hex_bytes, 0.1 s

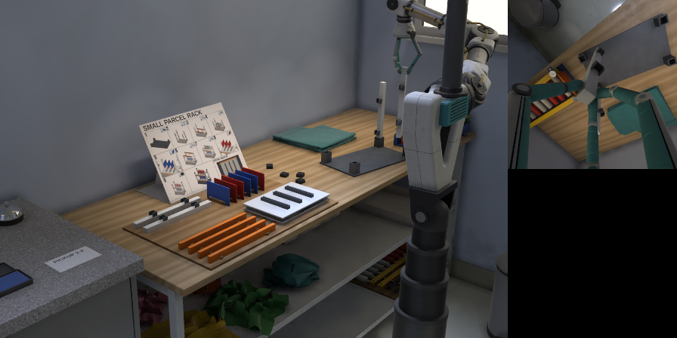R 587 562 2556, 6 99 11, -95 2 31, 11, tips 0 -21 198, -1 6 198, -7 5 195. Base. Camera 945, 0 36 93, 100 0 0

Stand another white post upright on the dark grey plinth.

7767CB83582680C8E6C9C800800800800800800800800800800800800
